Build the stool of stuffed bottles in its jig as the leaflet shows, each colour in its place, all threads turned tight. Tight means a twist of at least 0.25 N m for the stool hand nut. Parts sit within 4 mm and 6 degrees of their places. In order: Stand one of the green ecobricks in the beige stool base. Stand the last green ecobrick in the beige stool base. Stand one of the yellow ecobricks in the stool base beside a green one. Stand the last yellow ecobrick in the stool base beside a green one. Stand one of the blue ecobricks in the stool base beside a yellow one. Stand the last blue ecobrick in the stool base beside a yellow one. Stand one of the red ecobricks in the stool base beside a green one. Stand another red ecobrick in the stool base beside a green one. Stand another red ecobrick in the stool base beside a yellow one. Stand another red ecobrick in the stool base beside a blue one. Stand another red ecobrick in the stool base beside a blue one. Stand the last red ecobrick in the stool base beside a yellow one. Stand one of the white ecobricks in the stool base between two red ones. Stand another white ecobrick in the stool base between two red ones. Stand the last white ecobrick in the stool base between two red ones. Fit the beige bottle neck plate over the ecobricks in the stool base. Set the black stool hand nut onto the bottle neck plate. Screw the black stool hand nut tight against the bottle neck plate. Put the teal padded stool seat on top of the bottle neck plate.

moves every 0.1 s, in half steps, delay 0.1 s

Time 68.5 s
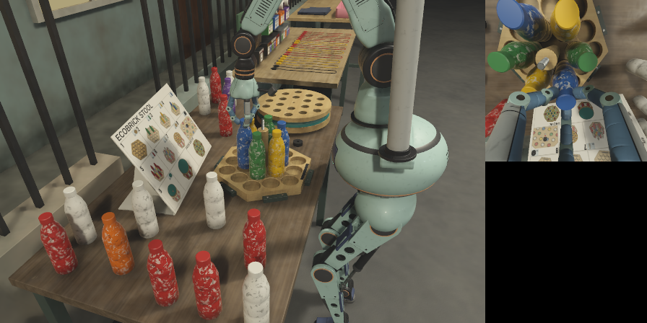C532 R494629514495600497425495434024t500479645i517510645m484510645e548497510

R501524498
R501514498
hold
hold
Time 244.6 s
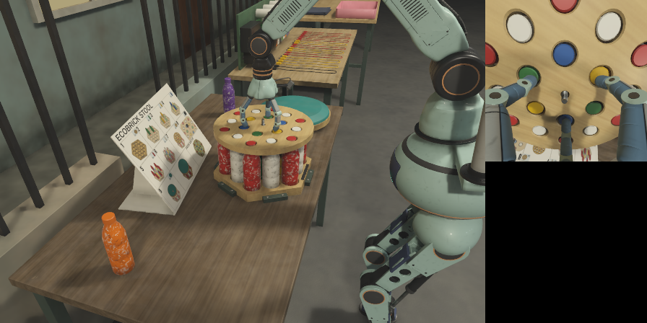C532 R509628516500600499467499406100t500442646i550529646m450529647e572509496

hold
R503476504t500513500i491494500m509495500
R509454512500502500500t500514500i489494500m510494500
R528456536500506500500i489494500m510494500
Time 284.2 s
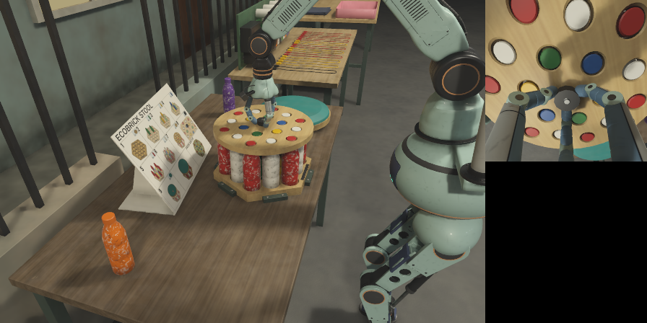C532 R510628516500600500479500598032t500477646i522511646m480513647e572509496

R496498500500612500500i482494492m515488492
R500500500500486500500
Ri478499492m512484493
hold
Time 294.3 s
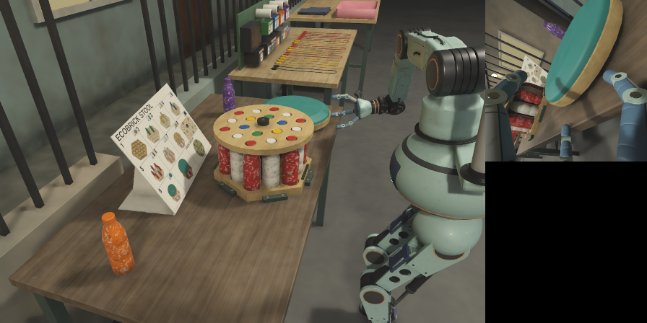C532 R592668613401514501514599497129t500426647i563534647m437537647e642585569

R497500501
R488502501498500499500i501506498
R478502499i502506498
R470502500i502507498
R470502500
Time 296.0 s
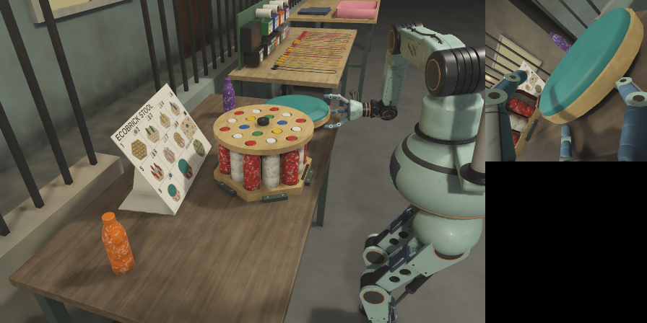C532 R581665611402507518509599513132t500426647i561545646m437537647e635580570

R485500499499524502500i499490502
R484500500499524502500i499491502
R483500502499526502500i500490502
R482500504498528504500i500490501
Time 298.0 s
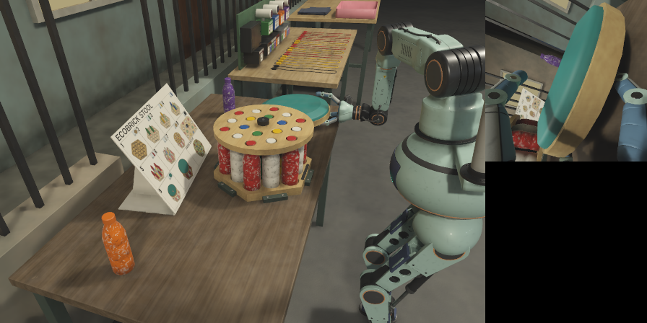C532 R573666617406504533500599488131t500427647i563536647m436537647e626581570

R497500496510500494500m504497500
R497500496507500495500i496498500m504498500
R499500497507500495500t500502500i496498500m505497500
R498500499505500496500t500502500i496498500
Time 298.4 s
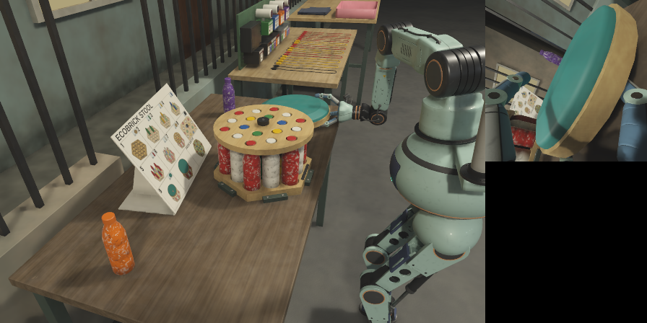C532 R573666616406506533504600495122t500431647i559534647m440536646e626580570

R498500499502500496500t500502500i496498500m500499500
R498500499501500498500t500503500i496497500
Rt500503500i501500500
R500498500t500503500i501500500
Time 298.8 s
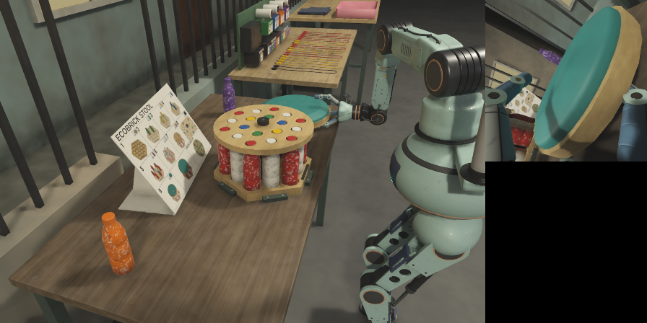C532 R573666616406507533506600498116t500434647i555533646m441536646e626580570

Rt500503500
Rt500503500
R500498500
Rt500498500i499499500m501498500
Rt500506501i487492501m513491502
R500498500t500520500i471482499m530481500
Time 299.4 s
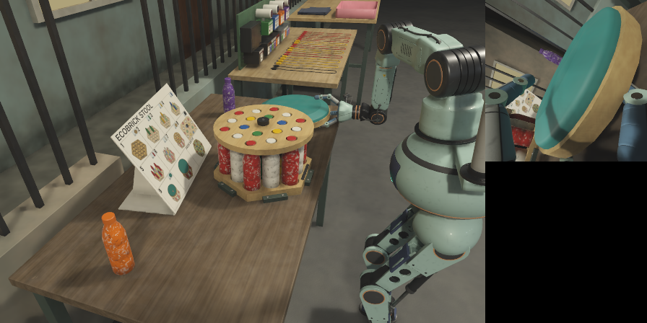C532 R573666616406506533506600498115t500438647i556534646m441536646e626580570

Rt500534496i456473491m546472493
Rt500532494i459474488m542474489
Rt500527492i465478481m536477482
Rt500535486i478480486m521480486
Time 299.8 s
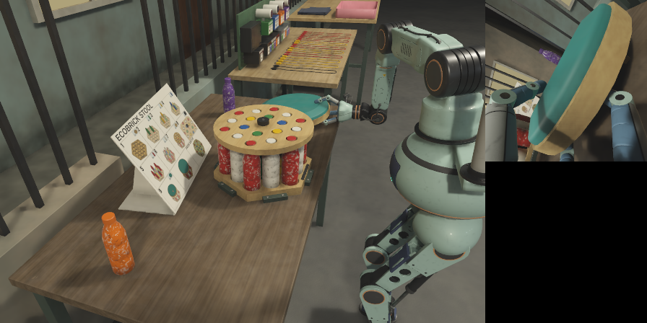C532 R573666616406507533506600497051t500458646i522518644m477519645e626579570

R501496498t500544481i482476487m517477487
R501484498502500501500t500546480i489476491m510477491
R500470500503500504500t500542482i489473489m509474490
R500462500503500506500t500540483i491471489m509472490
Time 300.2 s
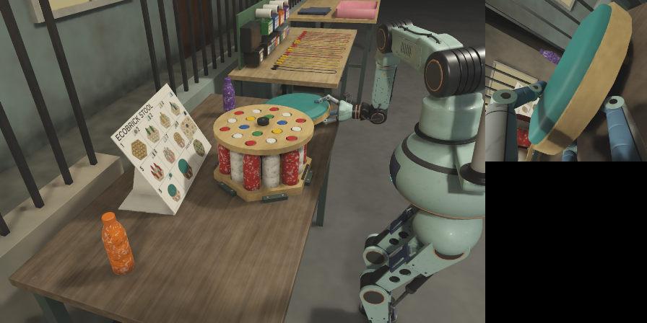C532 R573665616406507533506600498040t500460646i510519640m488519641e626578570

R500458500504500509500i493469489m506471490
R500450500t500540482i496469490m503471491
R500442500502500508500t500541482i485477485m515477486
R500436500504500509500
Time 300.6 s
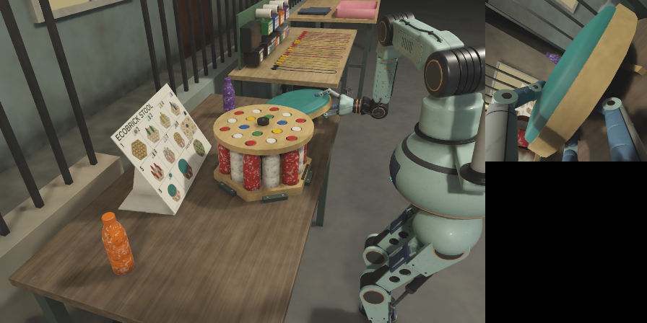C532 R573656616406505533504600499038t500459647i506519639m491519640e626571570

R500432500504500509500
R500428500i488475487
R500428500503498511500
R499424497501494510500
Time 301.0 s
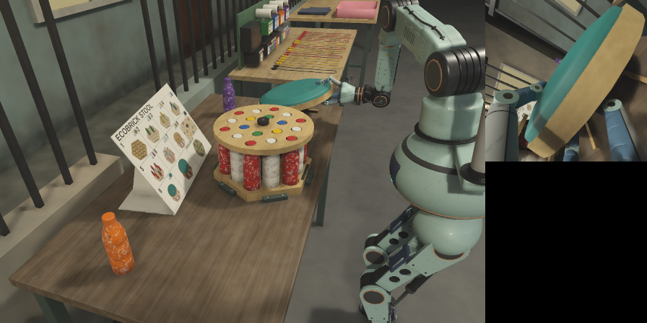C532 R573642616406503533503600500039t500461647i504521638m493521639e625559568

R496418495502492508500i490474488
R496414495503490506500
R497414494502488505500
R497418494502490505500
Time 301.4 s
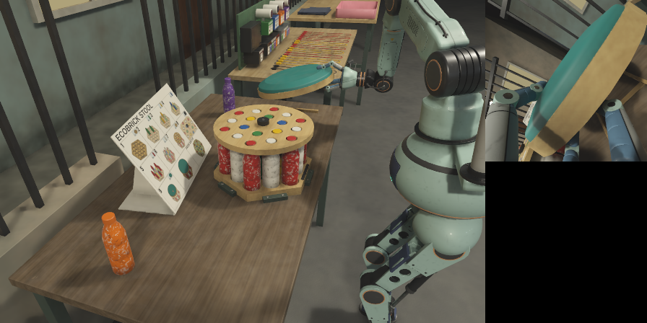C532 R572625615404501528501600500039t500461647i504521638m493521639e626545564

R497426494503492506500
R496436495503492506500
R497450496
R499462497501496507500
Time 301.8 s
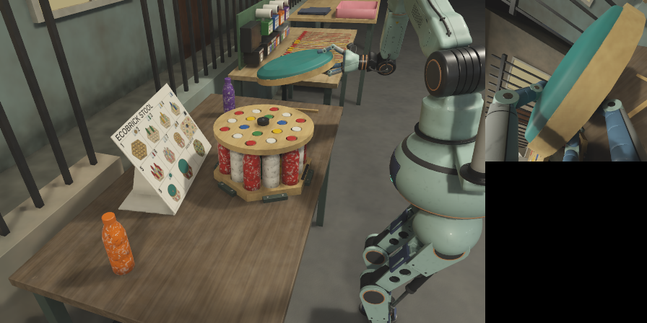C532 R571609613402501522502600500039t500461647i504521638m493521639e626533558

R499472497
R498484499i490473489m513474487
hold
hold
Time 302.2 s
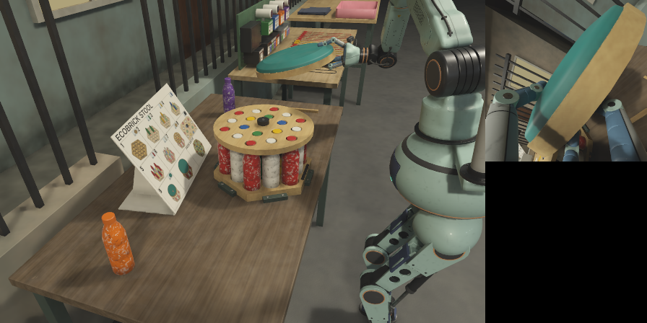C532 R571604613402501520501600500039t500461647i504521638m493521639e626529556

R500496500502500508500
hold
R501496498502498508500
hold
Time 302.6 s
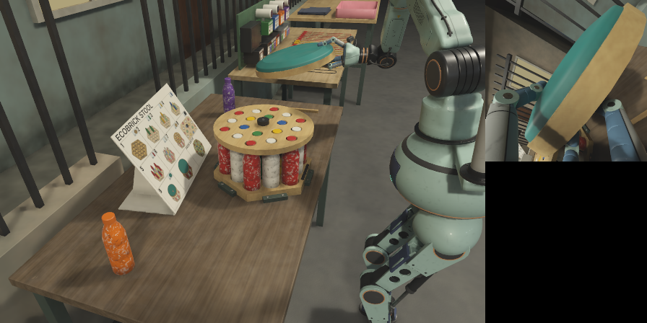C532 R571603613402500520500600500039t500461647i504521638m493521639e626530556

R501498498502500508500i491472489m513473486
hold
hold
R495494488502498505500
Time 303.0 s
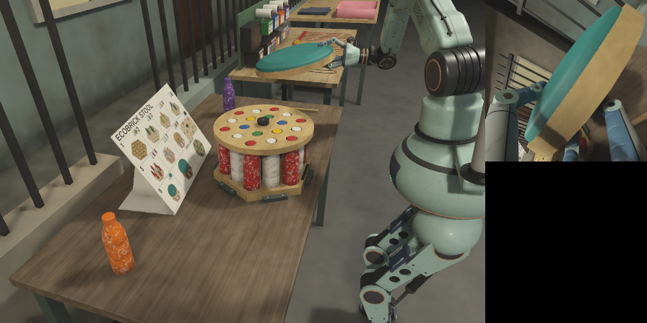C532 R571603613402499519499600501039t500460647i504521638m493521639e626530556

R489494474502494505500
R482492461503490506500
R480492453505486507500
R475492441503484506500i492472490
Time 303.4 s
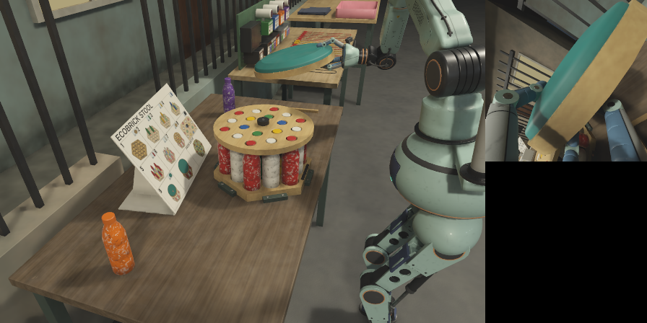C532 R568603607401499515499600501039t500460647i503521638m493521639e624529555

R471492432503482506500
R467492423503480506500
R464494419503478506500
R461496417502478505500
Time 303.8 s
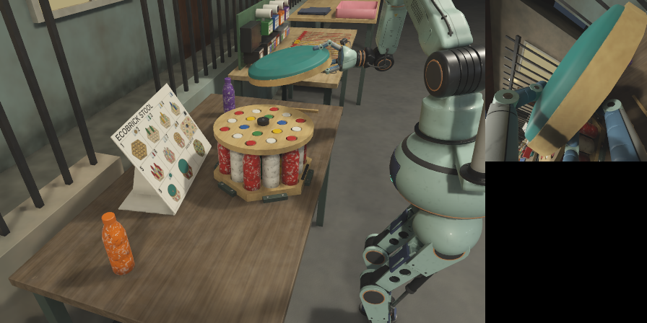C532 R562602592400498503498600503039t500460647i504521638m493521639e620526553

R461496417501480507500
R464496424501480507500
R467496430501482507500
R472496442499486506500
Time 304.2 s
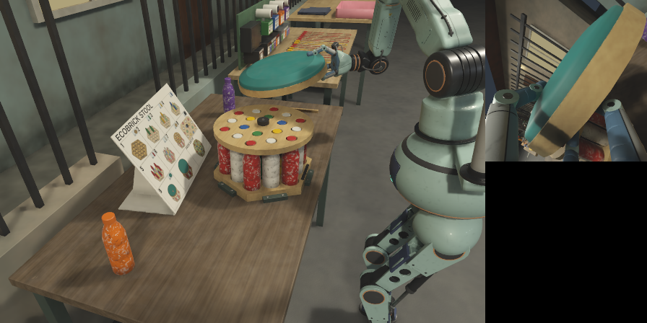C532 R554602574401498487498600504039t500460647i504521638m493521639e614523550

R477496451500488504500
R481496460500490504500
R485496469499492506500i493471490m512473487
R490498476499494506500
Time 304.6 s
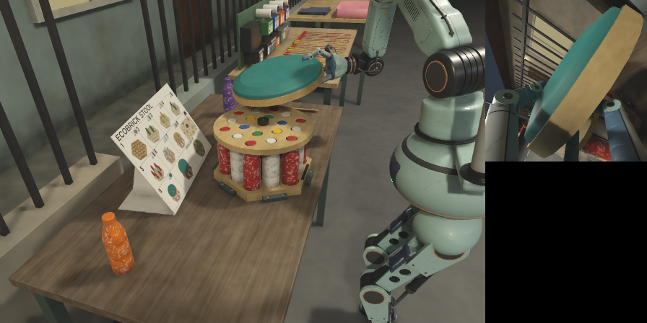C532 R548602563402499478498600504039t500460647i504521638m493521639e609522547

R491498479499494506500
R487496475499494506500
R483496468499492506500
R480496457496490507500
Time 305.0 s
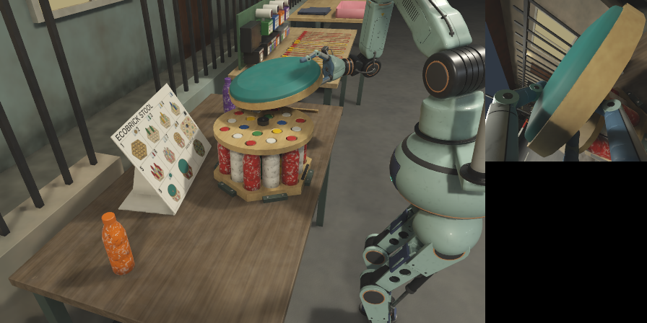C532 R545602557403499474497600504039t500460647i504521638m493521639e607521546

R474496447496488507500
R471496436499488506500
R467498430499490506500
R469498431499490506500
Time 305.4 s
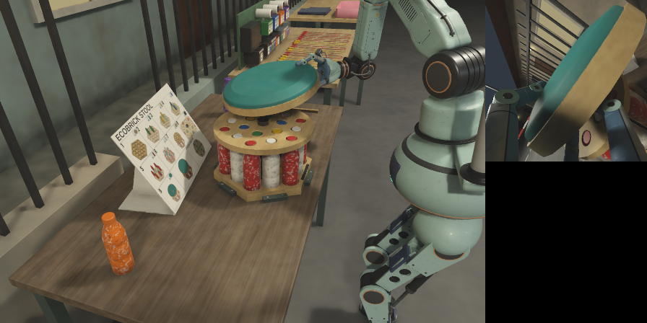C532 R540602546406498466497600503039t500460647i504521638m493521639e601520543

R474496438499492506500
R477496449497494505500
R480496457497494505500i494471490
R486496467499494506500
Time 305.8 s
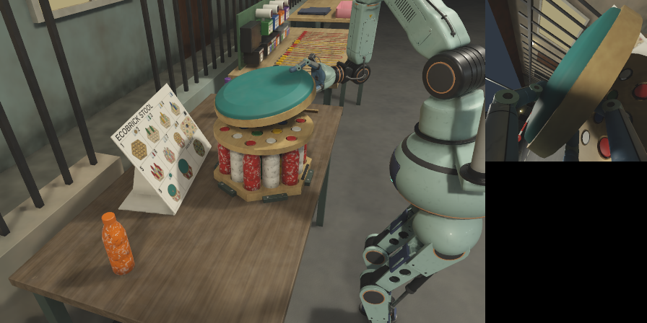C532 R534602532408498461497600503039t500460647i504521638m493521639e594519538

R491496479
R497498489497498505500
hold
hold
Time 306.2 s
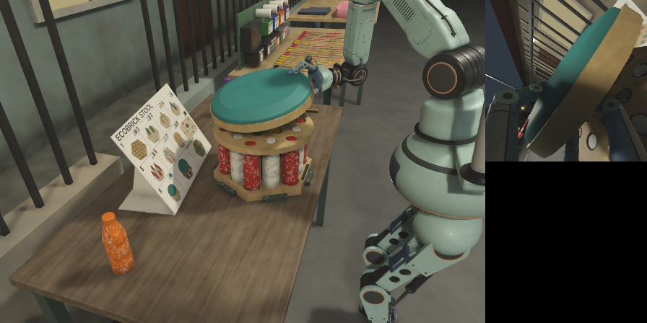C532 R531602527409498458496600503039t500460647i504521638m493521639e592519536

hold
R500496500
Ri495471491m511473487
R500496500497500505500
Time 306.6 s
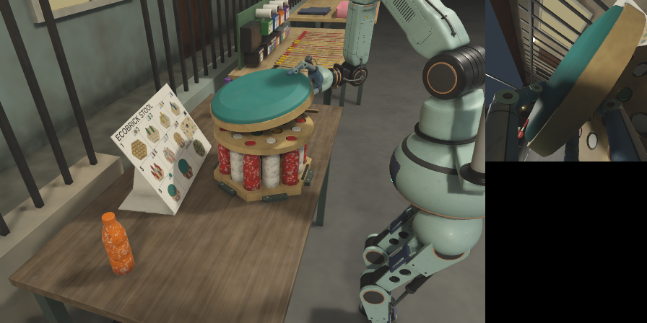C532 R531602527409498458497600503039t500460647i504521638m493521639e592519536

hold
R501498498
R503510499
R503522499497502505500
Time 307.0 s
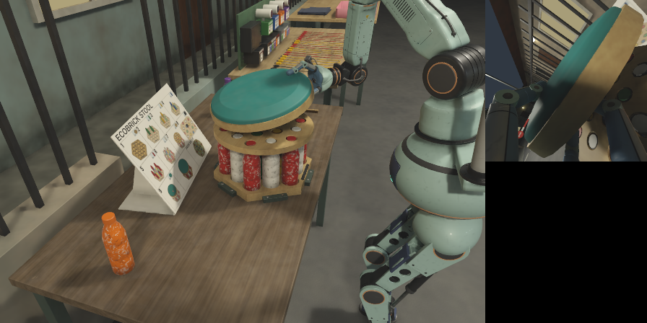C532 R531602527409498458497600503039t500460647i504521638m493521639e592519536

R503532499
R504534497497500505500
R503532499i496470491
R501526498498500504500
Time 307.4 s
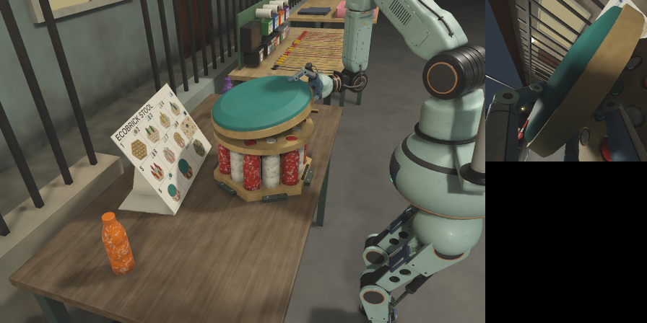C532 R532609527409498459497600502039t500460647i504521638m493521639e590525540

R503522499501500498500
R506516501503500495500
R508514502503500490500
R507514504505500487500
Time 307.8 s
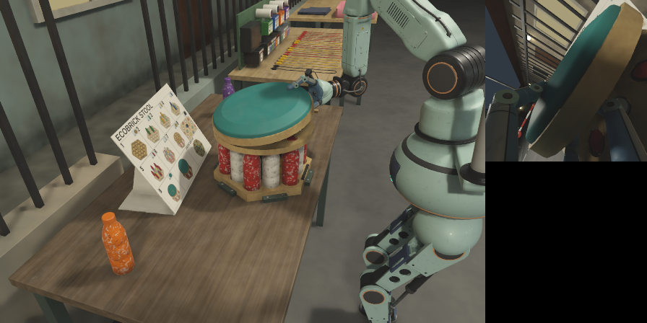C532 R532614527409502459500600504038t500461647i504521639m493521640e589528542

R505514503507500488500i493470488m511472486
R504514502507500488500
R504508502i491470486
R502502501503500495500
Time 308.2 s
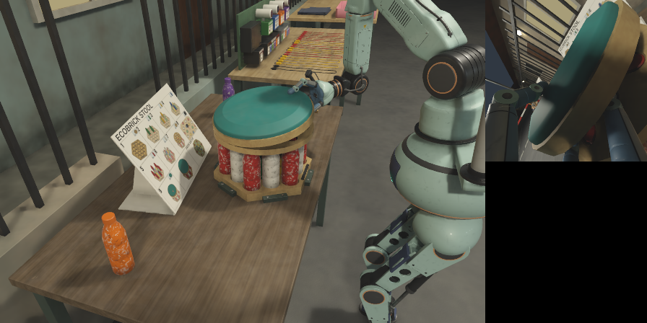C532 R533618527409511459508599507038t500461646i506520641m494520640e590526542

hold
hold
R501500498503500490500
R501502498503500486500
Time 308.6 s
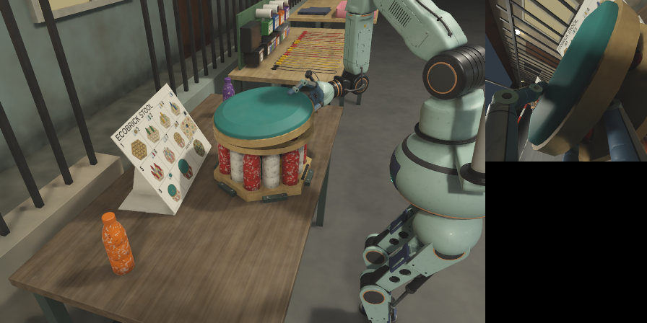C532 R534618527409511459509599507037t500461646i506520641m494520640e590526542

R500508500506500485500
R500516500506500485500i490471485m509473487
R500516500503500486500
R500516500t500531489i490478488m510480490
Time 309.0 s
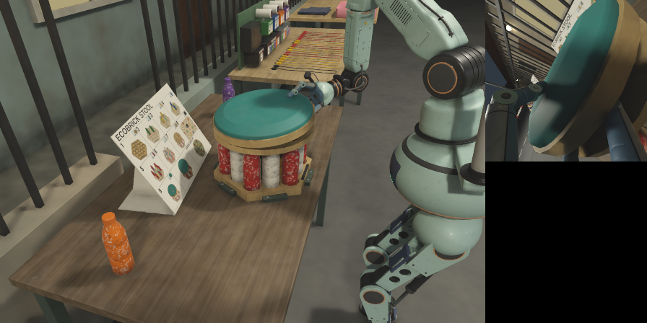C532 R534621527410518459516598508038t500460646i506519641m494520640e590524540

R498512499t500511498i496493497m503494497
R498508499t500499500i501501500m499501500
R500502500502502496500t500498500i503502500m497502500
R504496502501502498500t500496500i504502500m495502500
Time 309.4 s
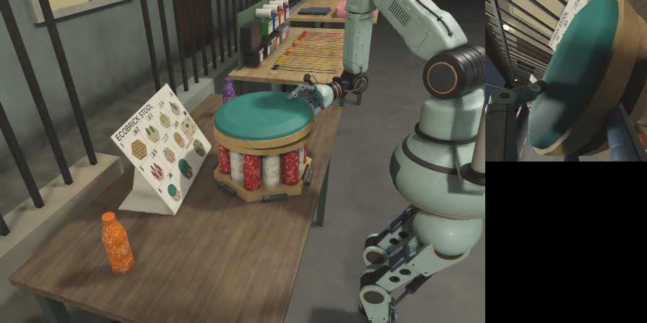C532 R534623528411519459518598508042t500457646i507521641m493521640e590526541

R505494503498500499500t500485500i529510504m471510505
R505494503t500481500i540514504m460515505
R506496501501500498500t500489500i546511502m454511503
R504498500502500496500t500501500i538510498m463509498
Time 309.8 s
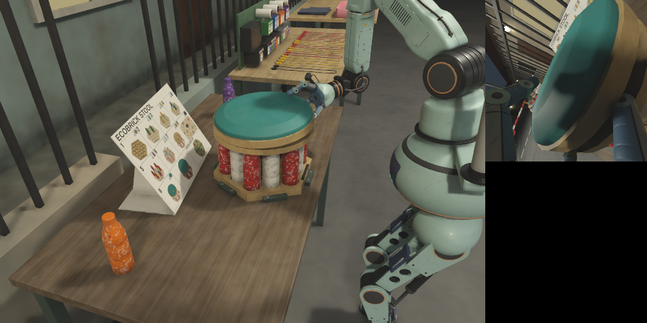C532 R535622528410519460517598507080t500442647i532527646m467529646e591525541

R502500501t500507500i528506495m472505496
Ri518503496m483501496
Ri510501498m492498498
Ri503499500m499497500
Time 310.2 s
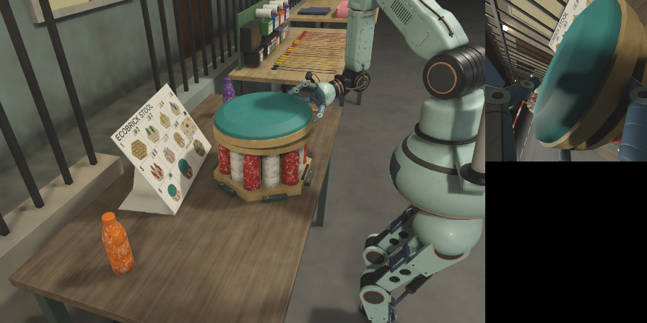C532 R535622528411520460519598508114t500447646i563531643m436533643e591524541

Ri498497501m504495502
Ri494496502m508493503
Ri491495502m511492503
Ri489495503m512492503
Ri488495502m512493502
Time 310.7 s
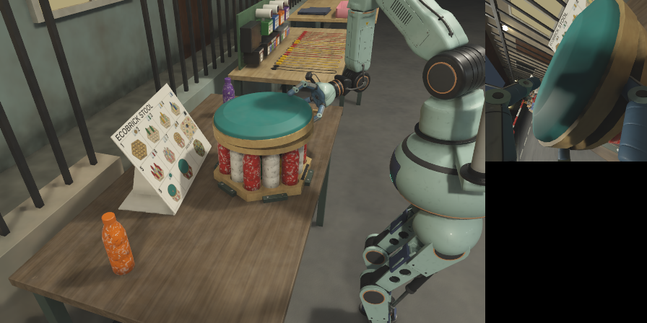C532 R535622528411520460519598508108t500447646i561528644m440528645e591524541

Ri488496502m512494502
Ri489498501m511495501
R504498502i490499501m510497501
R517498507m509498500
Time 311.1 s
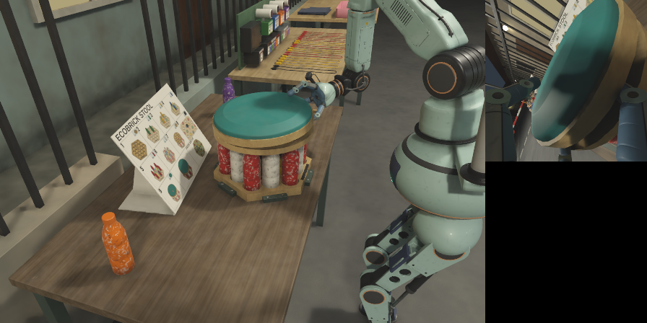C532 R535622528411520460519598508092t500447647i548526647m451525647e591524541

R528496511i495499500
R532496513i498499500
R528496511m501497499
R521498507i501498499m500496499
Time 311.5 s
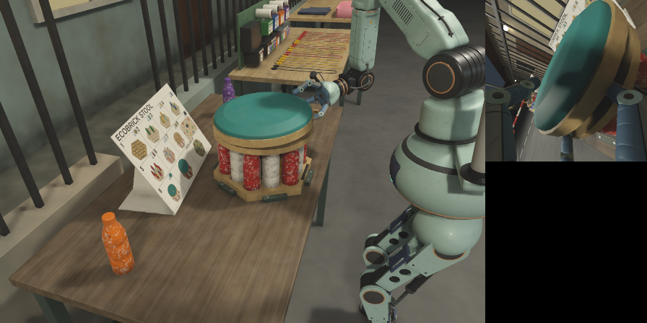C532 R540622530411520460519598508085t500447646i542527647m459527647e595524543

R517502507m499496499
R513504505i502497499m498496499
R513504505i502497500m497496500
R513504505i503497500
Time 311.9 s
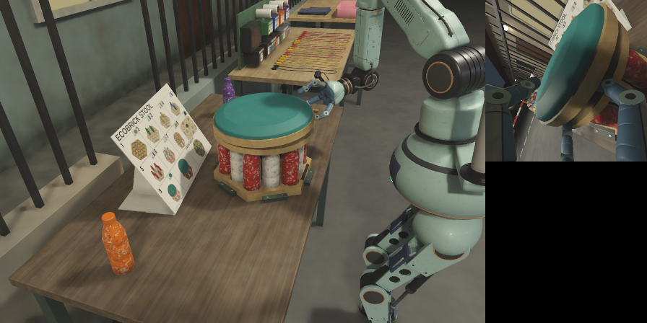C532 R544622532411520460519598508086t500447646i543527646m458527646e598524545

R515504506m497496500
R522498510i502498500m498496500
R532492513
R543484517i501498500m499499500
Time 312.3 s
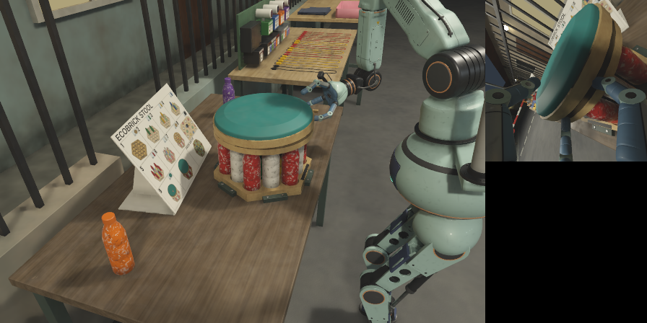C532 R547623533411520460519598508089t500447646i546527646m454525647e601525546

R551474519i500499500m500502500
R552460521i499501500m500503500
R544456519
R532464513i499501500m500502500
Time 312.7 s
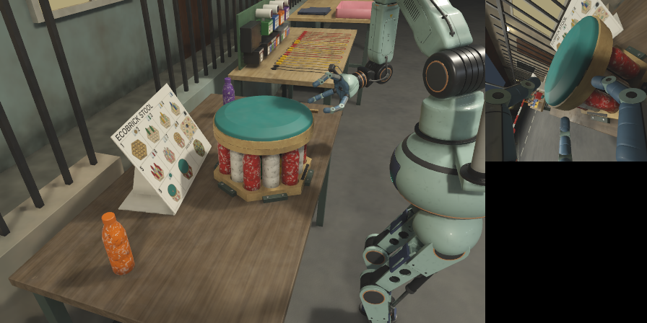C532 R558617537411521460519598508089t500447646i547525646m454525647e610520546

R519476506
R507488504
R502496501
R500500500
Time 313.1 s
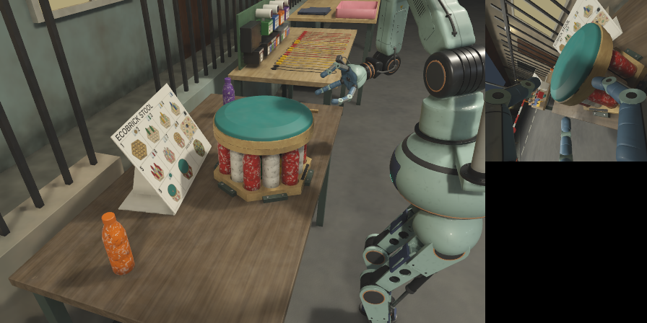C532 R563611539411521460519598508090t500447646i546526646m454526647e615515543

hold
hold
hold
hold
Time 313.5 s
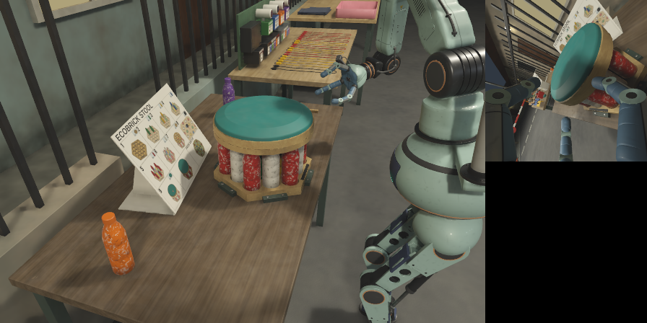C532 R563611539411520460519598508090t500447646i546526646m454526647e615515543

hold
hold
hold
hold
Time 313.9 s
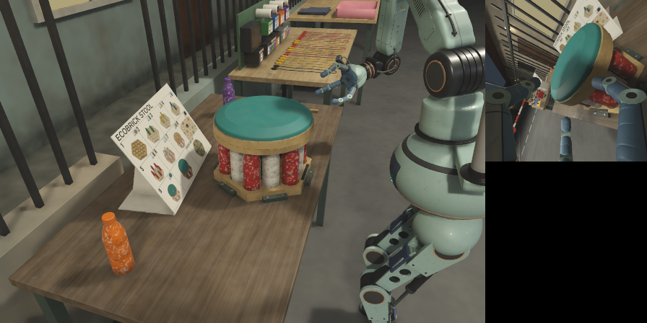C532 R563611539411520460519598508090t500447646i546526646m454526647e615515543

done
